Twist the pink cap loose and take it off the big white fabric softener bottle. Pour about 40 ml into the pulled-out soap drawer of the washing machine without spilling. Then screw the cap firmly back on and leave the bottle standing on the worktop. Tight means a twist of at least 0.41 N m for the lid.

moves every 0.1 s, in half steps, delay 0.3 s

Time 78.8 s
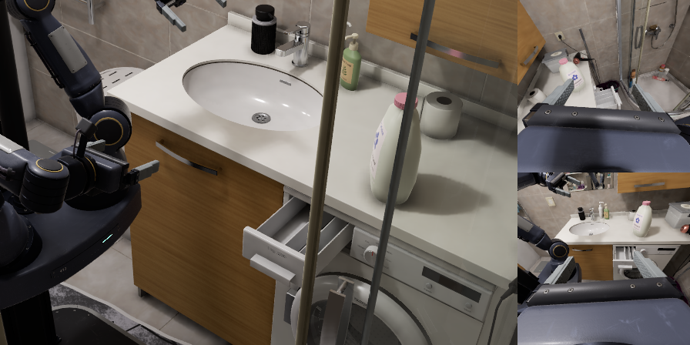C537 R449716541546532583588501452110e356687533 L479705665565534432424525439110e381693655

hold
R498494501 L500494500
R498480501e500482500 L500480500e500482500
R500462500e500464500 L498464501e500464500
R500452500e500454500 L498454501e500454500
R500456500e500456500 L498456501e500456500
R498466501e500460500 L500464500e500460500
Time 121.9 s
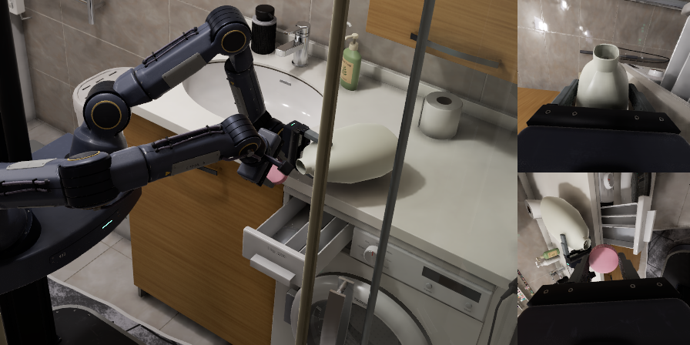C537 R522767598538577552455564438053e432721528 L556786634574502432495600497090e492710660

hold
hold
hold
hold
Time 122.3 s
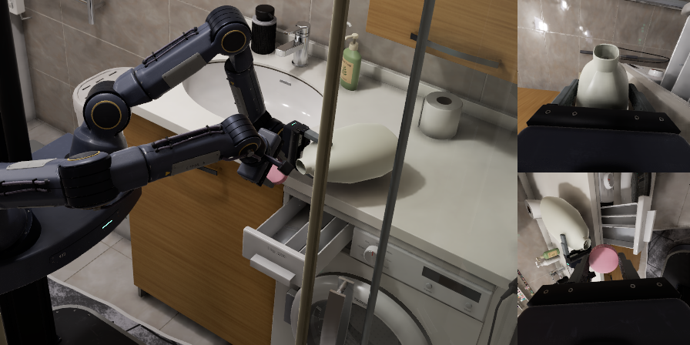C537 R522767598538577552455564438053e432721528 L556786634574502432496600498090e492710660

hold
R487494494499500503500 L496494501501500497500
R478488484497502503500 L496490501500500500500
R462478468492502507500 L496486499499500503500
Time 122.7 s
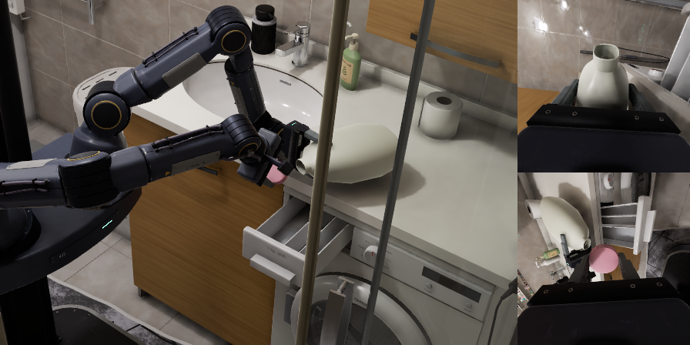C537 R522767598538577552455564438053e432721528 L556786634574502432496600498090e492710660

R447470456489502510500 L495484497497500503500
R431462445485504511500 L496482499494500506500
R422458438484506514500 L496480499494500508500
R418454432482504515500 L496476499494500508500
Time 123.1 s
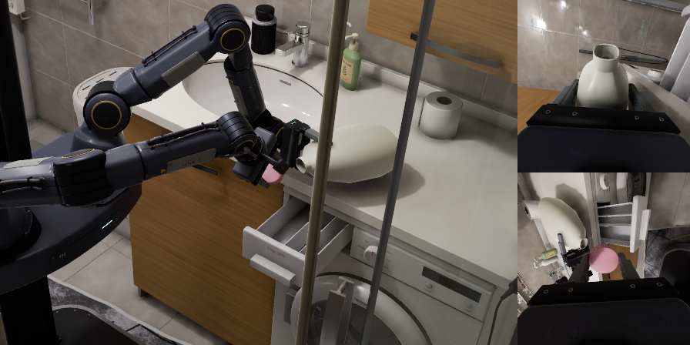C537 R519765595536579549453561437053e429718526 L556785635573503432493600497090e491709660

R418454431482504515500 L495474497495500510500
R416454431480506517500 L495468497492500513500
R418456432482506516500 L492462496489500516500
R416454433482504516500e446466489 L491454497488500521500
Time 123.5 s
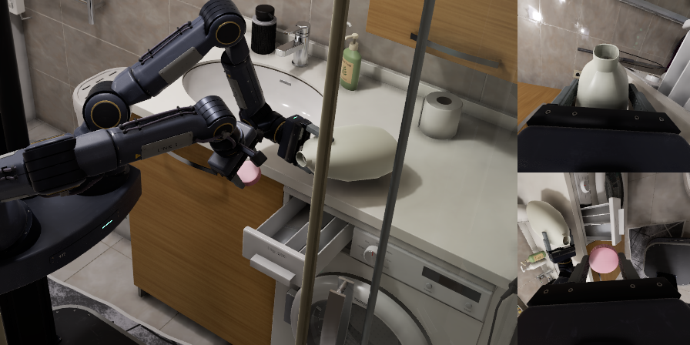C537 R504756582531587539446549432053e417706520 L555782634573506432484598491090e488705660

R418454432482504515500e446470491 L487448494487500523500
R416452431480504515500 L482444485485502526500
R416454431480506515500 L473446477484504527500
R418454432482506516500 L460452463485506524500
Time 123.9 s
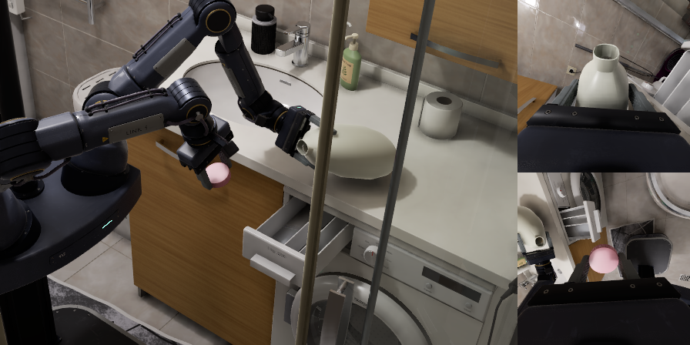C537 R488747568522594526438534429053e404697517 L554775634571512431467593483090e481697660

R418452431482504516500 L449456448487508523500
R419454434482504515500 L439462432491510522500
R421456436482504515500 L430466422490514520500
R431462445485504513500 L424470418491516518500
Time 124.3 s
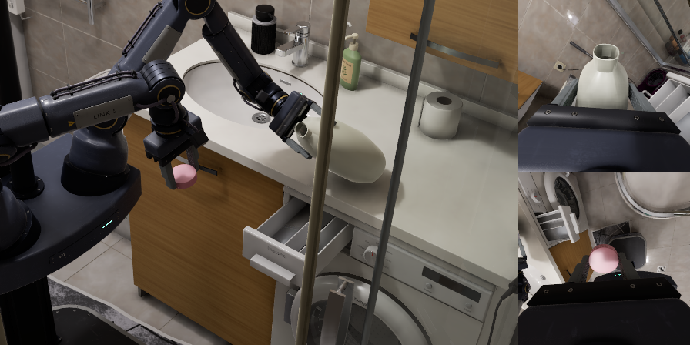C537 R471738553513599511433517428053e391690517 L549765629566520427446580473090e469688660

R447470456489504510500 L423476416492516515500
R466480473492502507500 L420478413494516515500
R480488485 L418480413494516515500
L418482413494516515500
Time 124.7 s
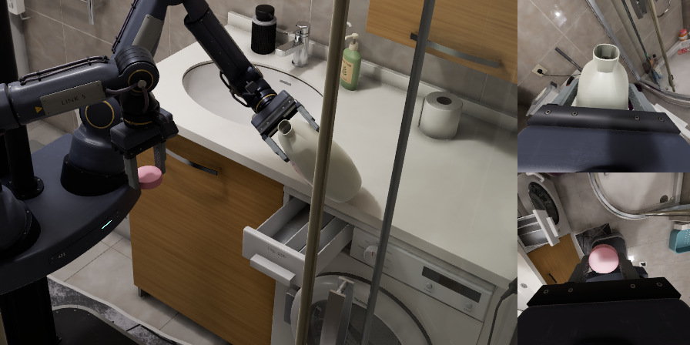C537 R456729540503600499429502429053e380685518 L536759613555525420429565472090e457681660

L419484415496516514500
L420484417496516514500
L417484416496516514500
L418486418497514516500
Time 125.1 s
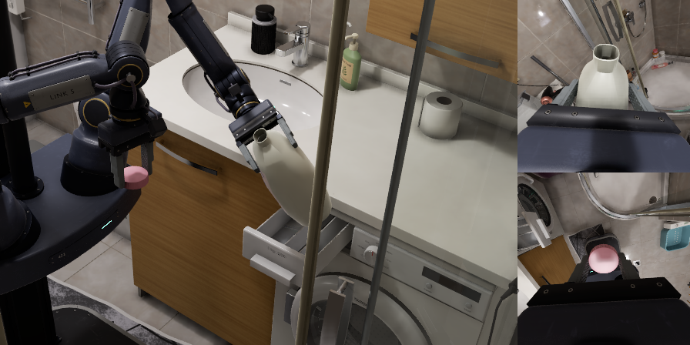C537 R451726536500600496429497430053e377684519 L519756595542528414418553478090e449677661

L415488417498516518500
L413490417496516518500
R499500503 L417492422496516520500
R504500511 L416494425498514524500
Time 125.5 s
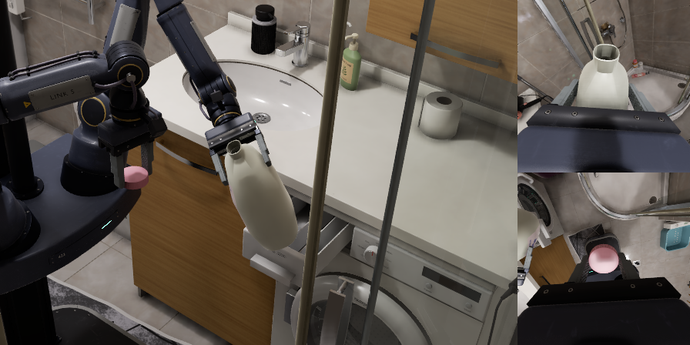C537 R451726536500600496429497430053e377684519 L503754577528531409410541486090e445676662

R510500522 L423496433499512523500
R519498538502500499500 L430498443499512523500
R527500550 L443500456499510523500
R536502562504502501500 L459500472499506517500
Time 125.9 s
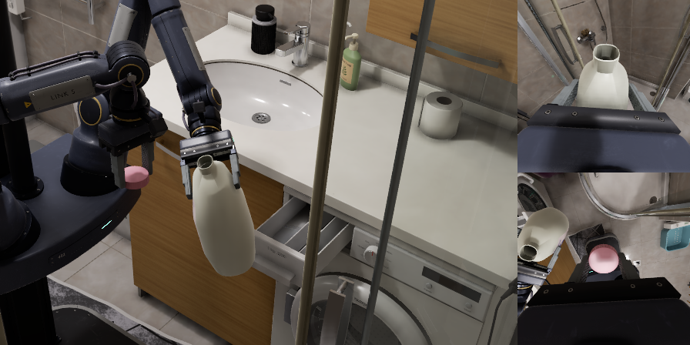C537 R452726537500600496429497430053e378684519 L486753559512533406403525496090e448676659

R537502568 L473498484499502511500
R534500563504500499500 L488496496499500504500
R528500552
R518500536504500499500 L498496501498500501500
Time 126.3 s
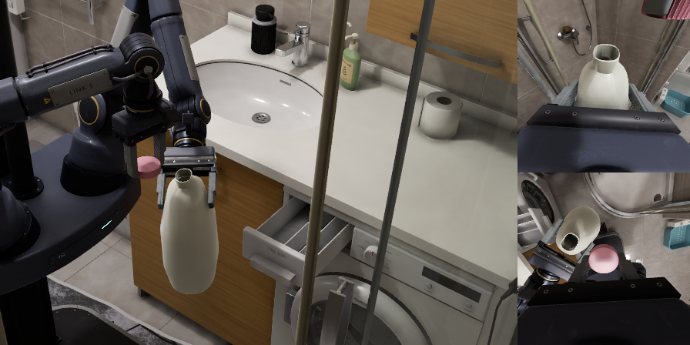C537 R457727546500600497429498430053e386685521 L474753549500534406400508503090e451677654

R510500522 L498496501499500503500
R503498509 L498498501499500503500
Re508506497 L498498501498500501500
L498496501498500501500
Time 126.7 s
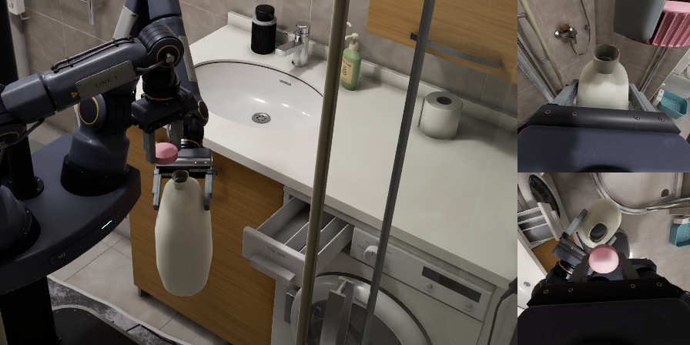C537 R464727558500600500429500430053e395687525 L472753548499534406400505503090e452677654

L498496501
hold
hold
hold
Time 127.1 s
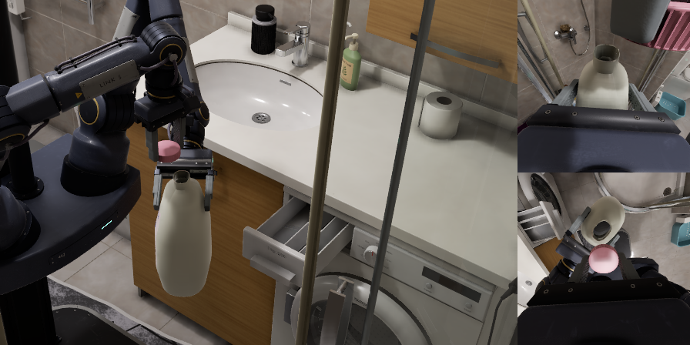C537 R465727559500600500429500430053e396687525 L472753548499533406400503503090e452677653

L498498501498500501500
hold
hold
hold
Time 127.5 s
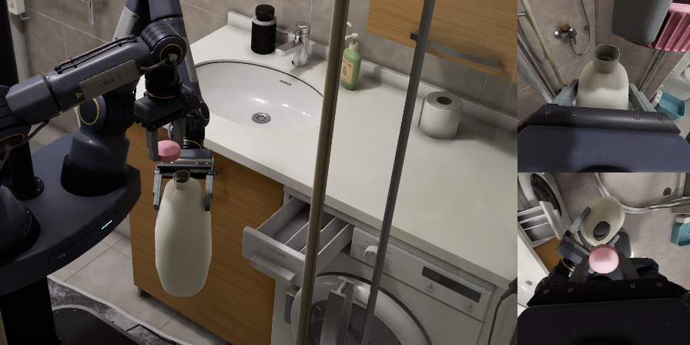C537 R465727559500600500429500430053e396687525 L472753548499533406400503503090e452677653

R504504494
R514510485
R523516475498500501500 L498498501
R528520470497500499500
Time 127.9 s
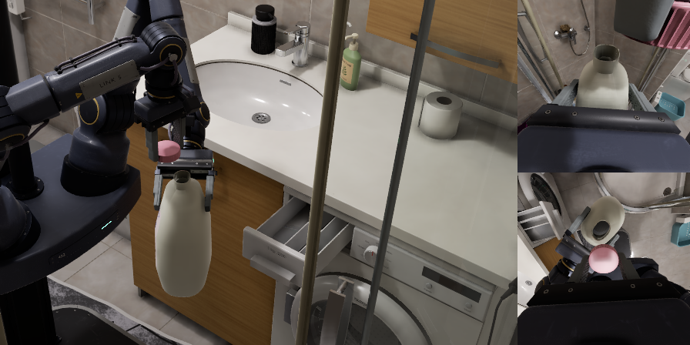C537 R464727559500600500429500430053e396687525 L473754548498533405400503503090e452677653

R525520473
R518520477 L496496501
R509516489
R501516497
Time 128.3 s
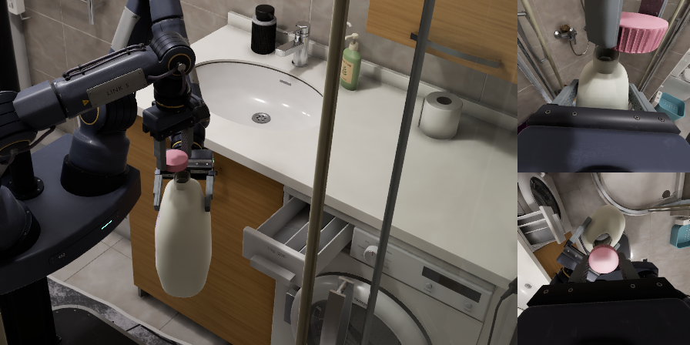C537 R469730554500600499429499430053e399690524 L473754548498532405400503503090e452677653

R498516501
R498516501
R498512501
R498508501
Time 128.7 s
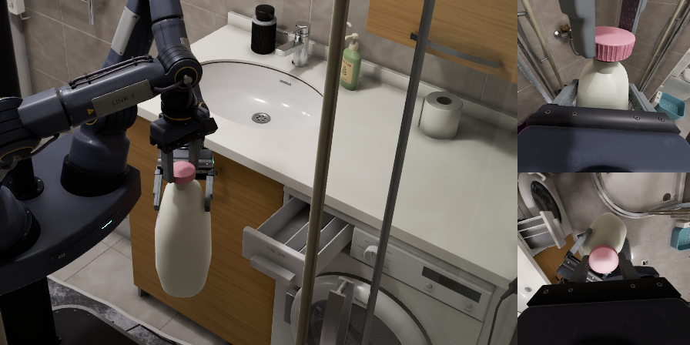C537 R472734551500600499429500430053e401691523 L472754548498533405400503503090e452677653

hold
R496502501
hold
hold
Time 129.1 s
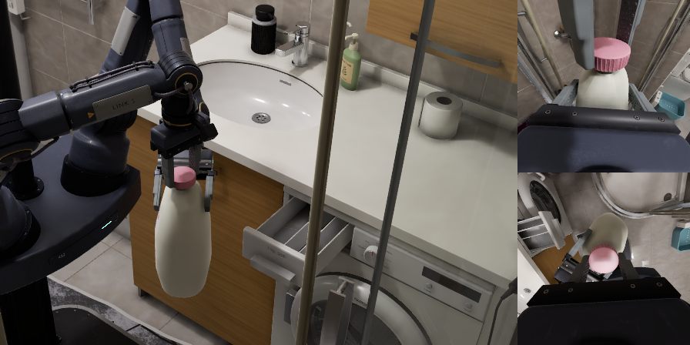C537 R472737551501600499429500430053e401691522 L472754548498533406400503503090e452677653

R498502501500522500500
R498502501500548500500
R496502501500576500500
R496502499500596500500
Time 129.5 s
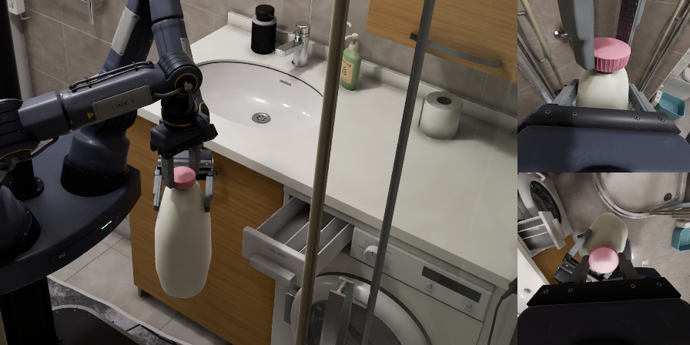C537 R472737551501600499429500430053e401691522 L472754548498533406400503503090e452677653

R496502499500608500500
R496502499500610500500e496490514
R496502501500610500500 L499494503498500501500
R496502501500608500500
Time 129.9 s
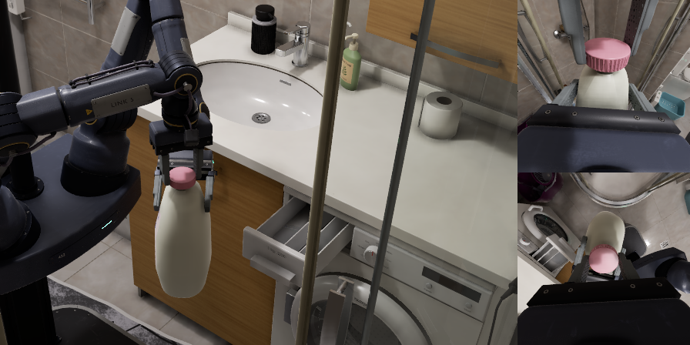C537 R472737551500600499404500472053e399689525 L472754548498533406400503503090e452677653

R496502501500608500500
R496502499500610500500
R496502499500608500500 L498494501
R496500499500610500500
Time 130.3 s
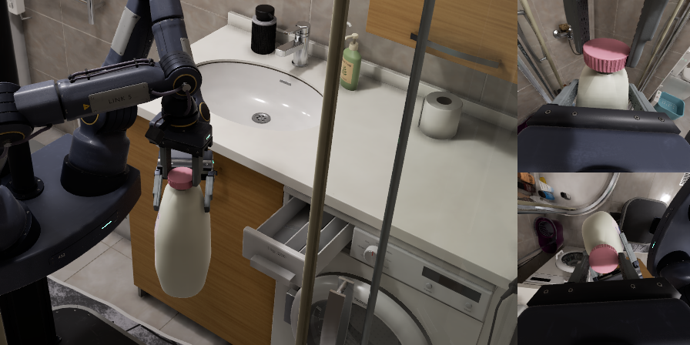C537 R472737551501600499412501547053e398687528 L472754548498533406400503503090e452677653

R496502501500610500500
R496502501500608500500
R496502501500606500500
R496500499502608499500e500494513
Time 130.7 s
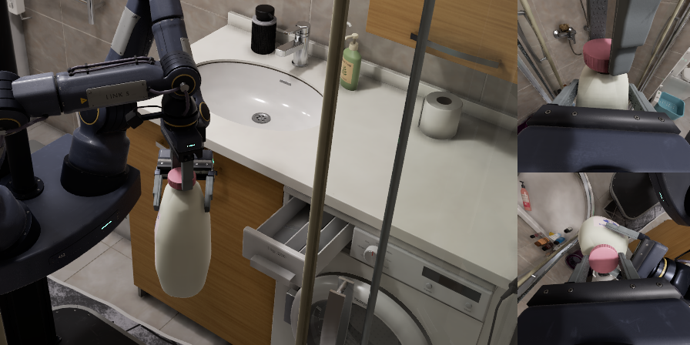C537 R473737551501600499471501596053e396684532 L472754548498533406400503503090e452677653

R496500499502608499500
R496502501502608499500
R496502501500608500500
R496500501500606500500
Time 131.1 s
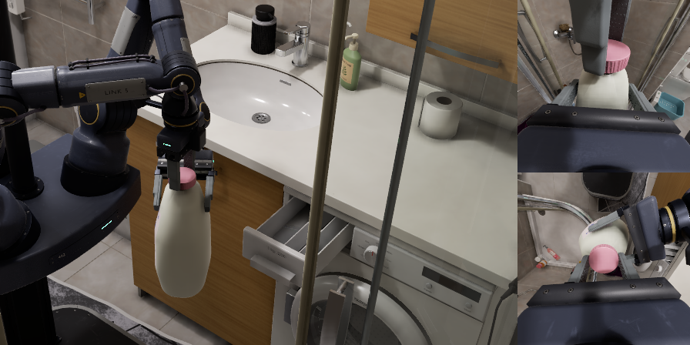C537 R473737551501600499547501588053e395682536 L472754548498533406400503503090e452677653

R496500501502606499500
R496500501502606499500
R496500501502608499500
R496500501500606500500
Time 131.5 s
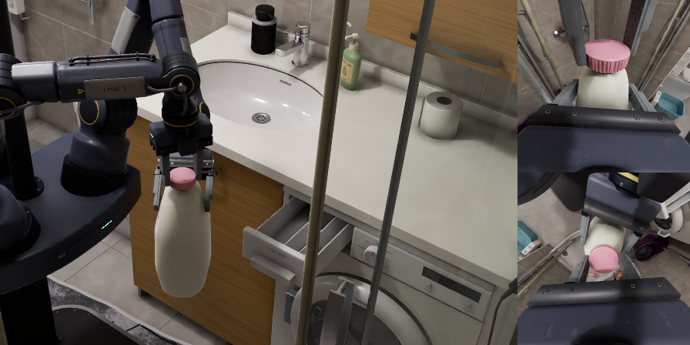C537 R473737551500600499596500529053e395680540 L472754548498533406400503503090e452677653

R496500501500586500500
R496500501500566500500
R498500501501548497500
R498500501501534497500
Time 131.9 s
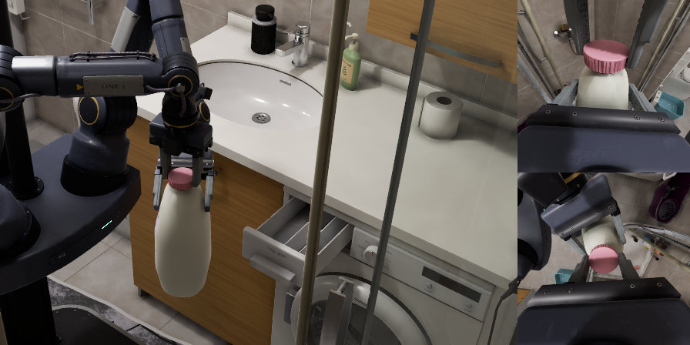C537 R472738551500600499589499454053e394679545 L472754548498533406400503503090e452677653

R498498501502520499500
hold
hold
R496500501499506498525
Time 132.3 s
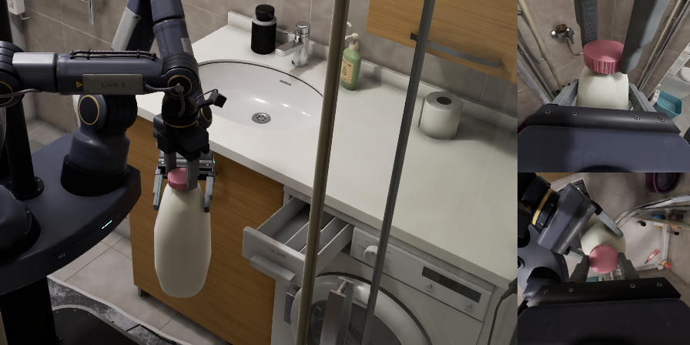C537 R472738551500600499568499427053e394678547 L472754548496533406400503505090e453677653

hold
R498498501502504499500
hold
hold
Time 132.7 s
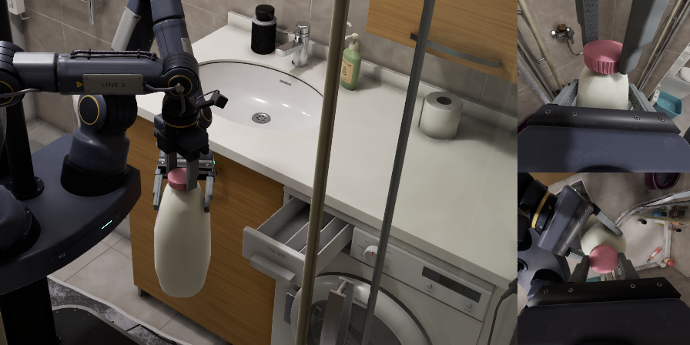C537 R472738551500600499566499425053e394678547 L472754548496533406400503505090e453677653

hold
hold
hold
hold
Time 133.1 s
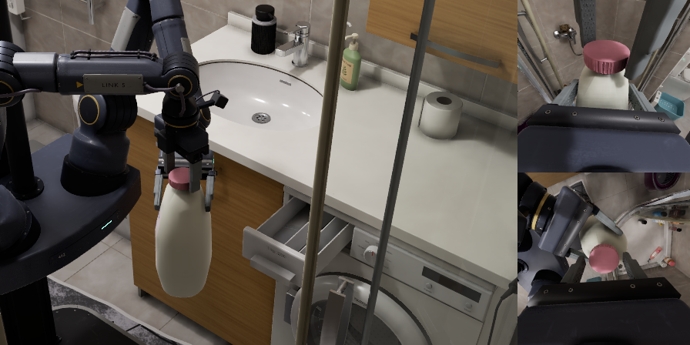C537 R473738551500600499565499424077e394678547 L473754548498533405400503503090e452677653

hold
R496492501
R496484499
R496472499
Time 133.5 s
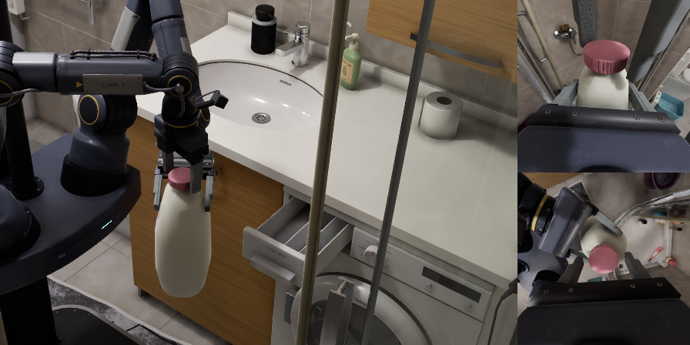C537 R472738551500600500565499424078e394678547 L472754548498533405400503503090e452677653

R491462497503500497503
R480460492506500492500 L499496503
R470464485510500486508 L500496506
R457474479516500480500 L509498514500498500500
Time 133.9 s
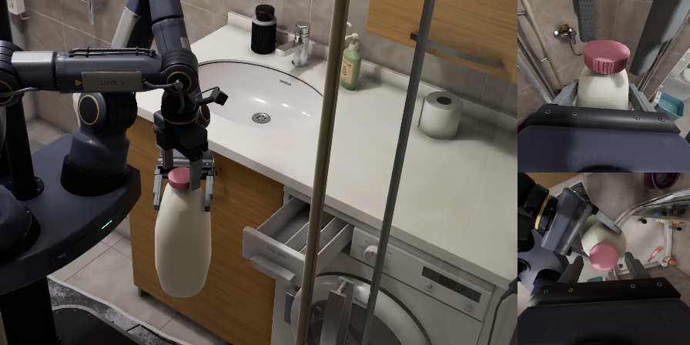C537 R472735551500600500565499424078e393678547 L472754548498533405400503503090e452677653

R447484474521500476505 L517498526500496500500
R442490471523500473500 L529498541499494498500
R441492469522500472505 L539496552499494498500
R441490469522500472500 L545498559500492500500
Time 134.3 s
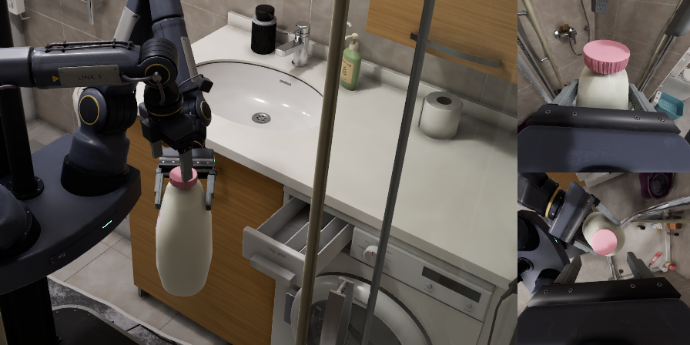C537 R467728548510599507565499424086e383675543 L474754550498533406400502503090e452677654

R441490469525500473505 L548498560498492501500
R439490468525500473500 L548498562497492499500
R439490468525500473505 L551498565499492498500
R439490470523500473500 L549496564499492498500
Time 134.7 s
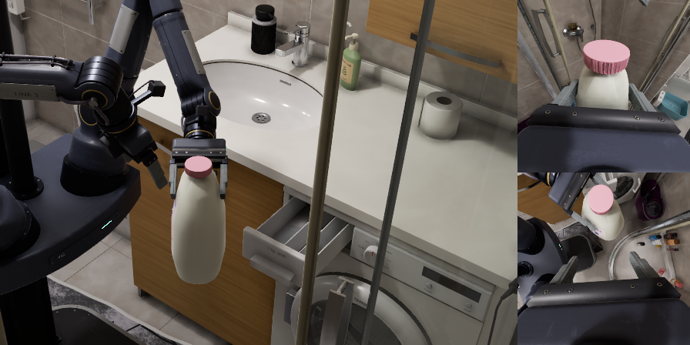C537 R456726542527594521565499424096e360674537 L480754558502533406400503499090e448677658

R439490470522500472503 L549498564500490500500
R447490474520500477500 L546498563500490500500
R456492477516500480500 L548496562497492499500
R467494484512498485500 L551498565497492499500
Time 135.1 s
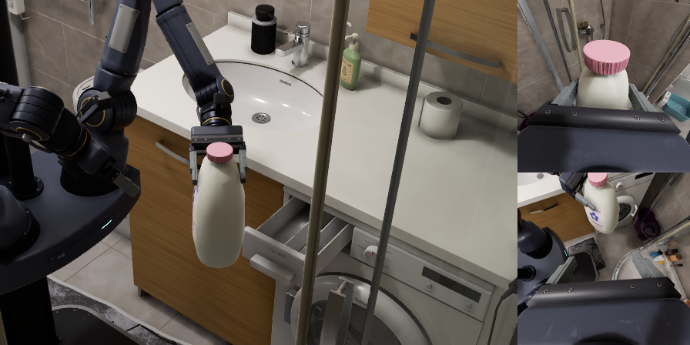C537 R443724534547579539564500423106e342676539 L492754573508533406400503492090e446677662

R478496491508498491500 L549498564499492498500
L549498564500492500500
R494498500502500499500 L549498564500492500500
L548498562499490498500
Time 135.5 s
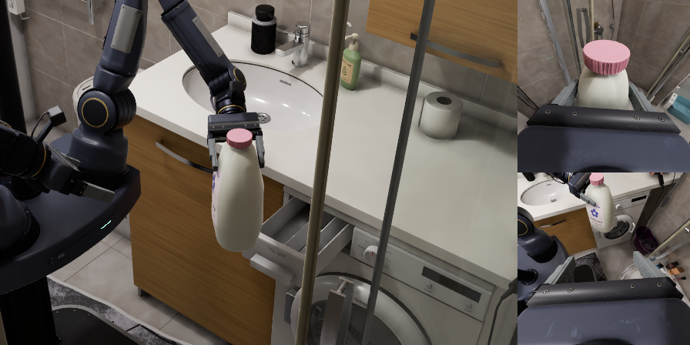C537 R434723529558566548564499423109e333678542 L502754587514533406401502486090e446677662

L549498564499490498500
L547496564498492501500
L546498563498492501500
L549498564499490498500
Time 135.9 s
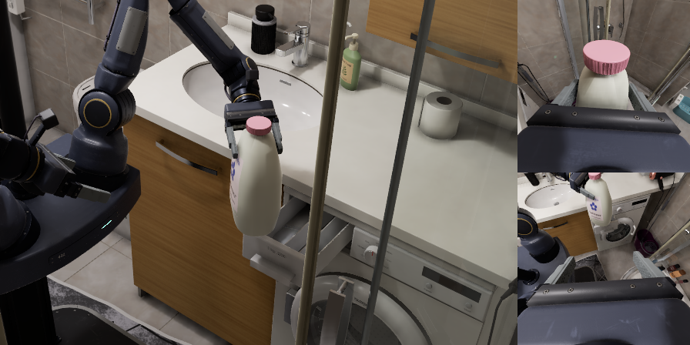C537 R432722529559564550565500424109e332678542 L513754600519533408402503480090e448678662

L548498562499492498500
L547496564500492500500
L546496563500492500500
L548498566499490498500
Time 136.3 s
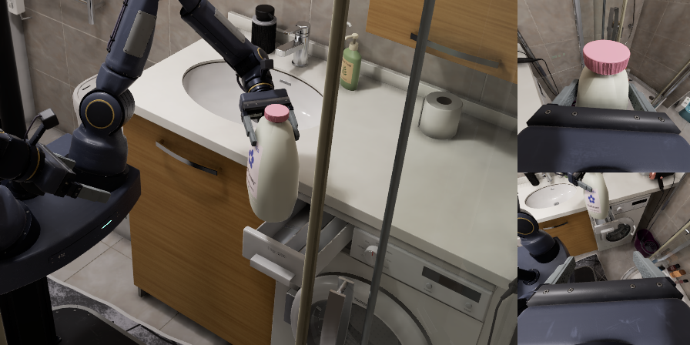C537 R432722529559564550565500424109e333678542 L523755613525533409403502474090e454679662

L547498564499490498500e539518496
L547496564499492498500e539520497
L546496561500492500500
L549498564500490500500
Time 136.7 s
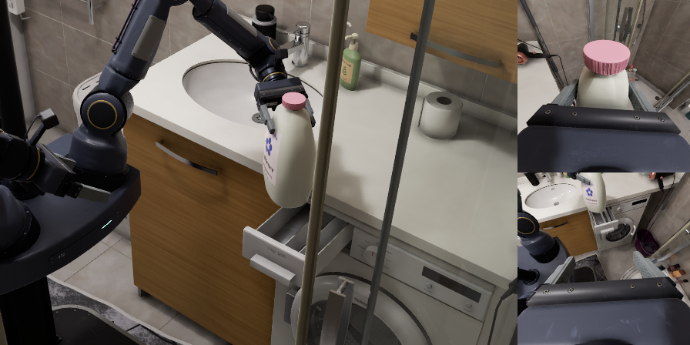C537 R432722529559564550565500424109e333678542 L533755627530533411405502469090e460683662

L547498564499490498500
L546498563499492498500
L546496561500492500500
R497500499 L542496556500492500500
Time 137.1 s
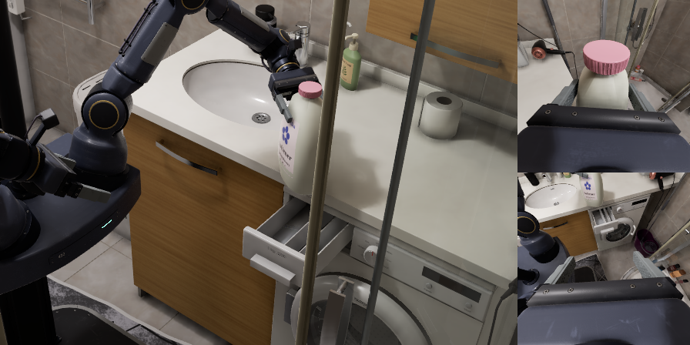C537 R432722529559564550565500424109e333678542 L544755641535533413407502463090e468688663

L533496548499492498500
L524496534
L513496521
L505496509499498498500
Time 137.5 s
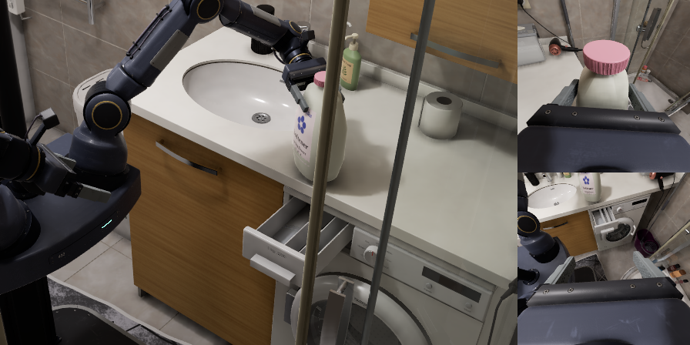C537 R433722529559564550565500424109e333678542 L554755654540534415409502458090e476694665

hold
hold
hold
hold
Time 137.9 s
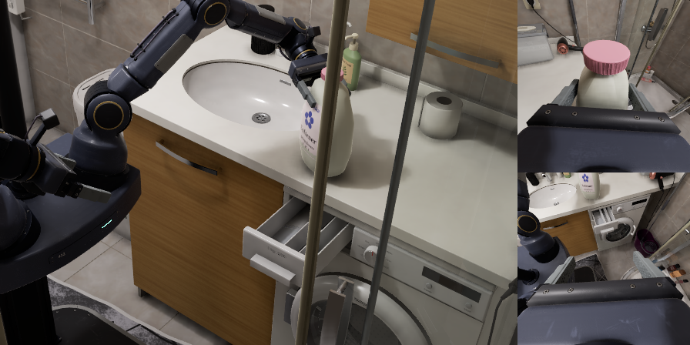C537 R433723529559564550565500424109e333678542 L558756659542533416410503456090e478697667

hold
L496494499
L496492499
hold
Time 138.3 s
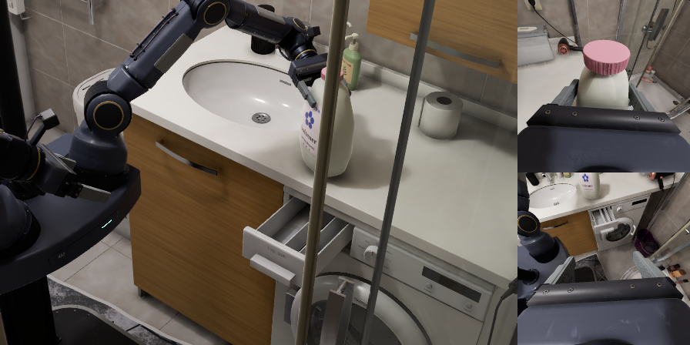C537 R433723529559564550565500424109e333678542 L558756659543533416410503456090e478697667

hold
hold
hold
hold
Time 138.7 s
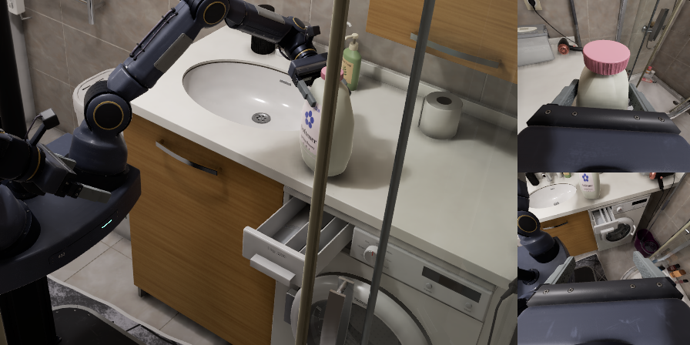C537 R433723529559564550565500424109e333678542 L558755659543533416410503456090e478697667

hold
L498502501500500500500
L497508499501500502500
L496512499
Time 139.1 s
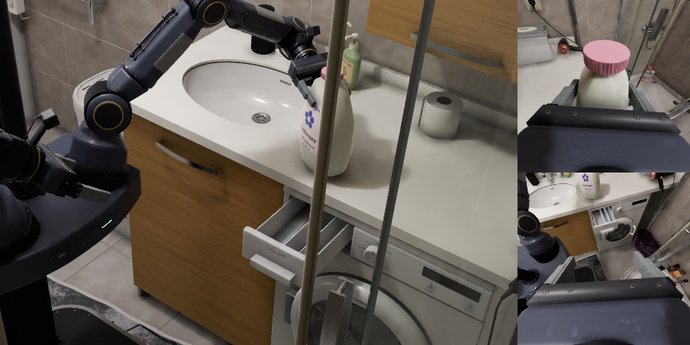C537 R433723529559564550565500424109e333678542 L558755659543533416410503456090e478697667

L496514499503500501500
L496510501
L496506499
hold
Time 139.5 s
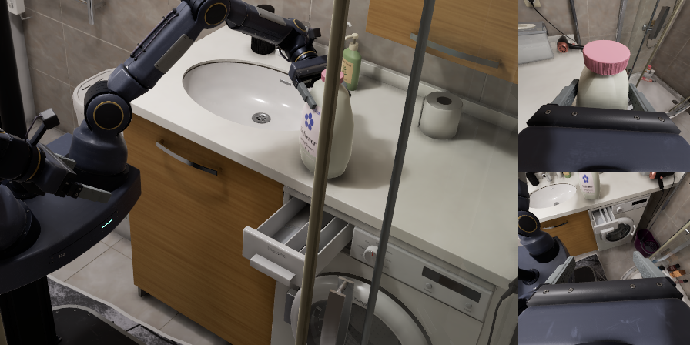C537 R433723529559564550565500424109e333678542 L558757659542534416410502456090e479698667

hold
hold
hold
hold
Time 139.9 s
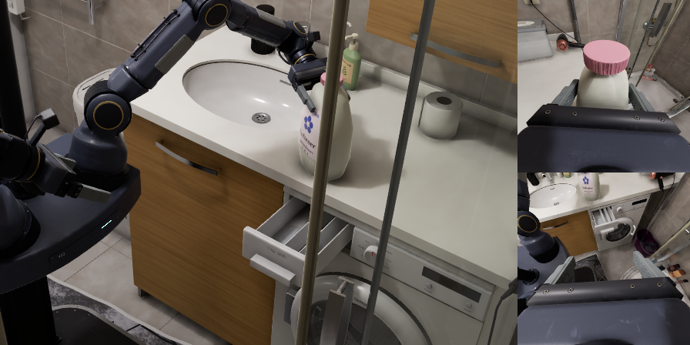C537 R432722529559564550565500424109e333678542 L558759659542535416410503456090e479698667

hold
hold
L497502499500500500520
hold
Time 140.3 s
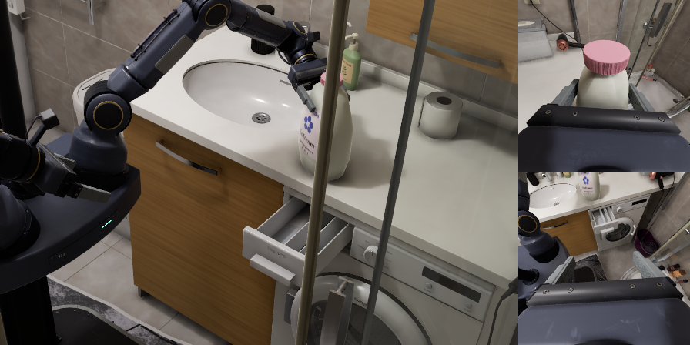C537 R433723529559564550565500424109e333678542 L558759659542535416410502456090e479698667

hold
hold
hold
hold
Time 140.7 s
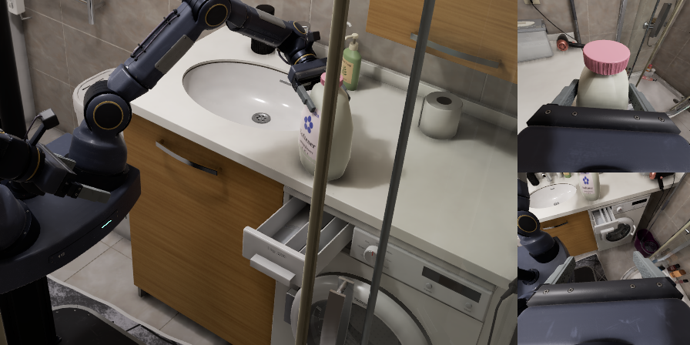C537 R432723529559564550565500424109e333678542 L558759659542535416410502456090e479698667

L496496501
L494494508
L491490516
L484486528
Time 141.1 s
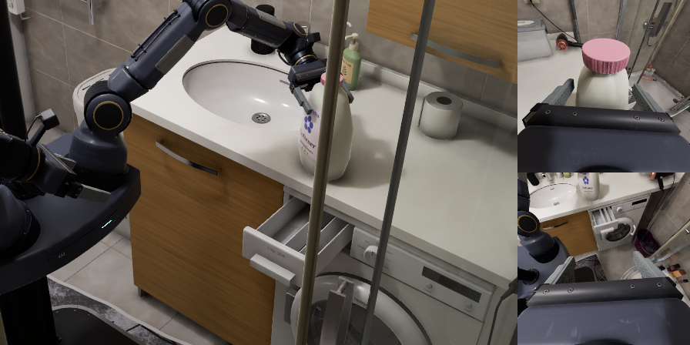C537 R433723529559564550565500424109e333678542 L558760659542535416410502456110e480699667

L477480539
L472474549
L470466556
L468460561
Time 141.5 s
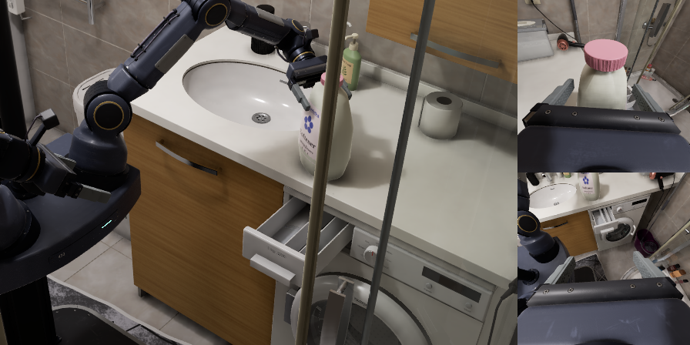C537 R433723529559564550565500424109e333678542 L556758662542535416410502456110e479698668

L466456562
L467458560
L470458556
L479470539
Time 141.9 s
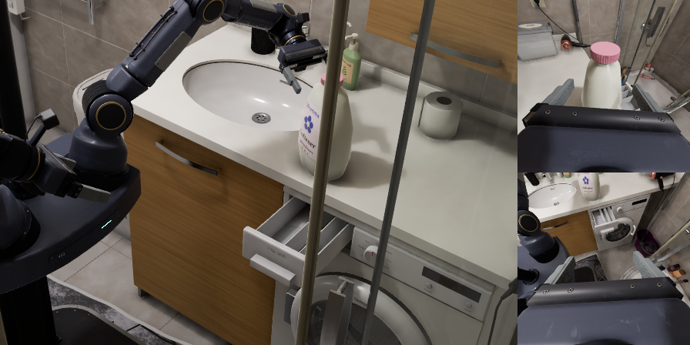C537 R433723529559564550565500424109e333678542 L550752673542535416410502456110e476697672

L485480526
L491490511
hold
hold
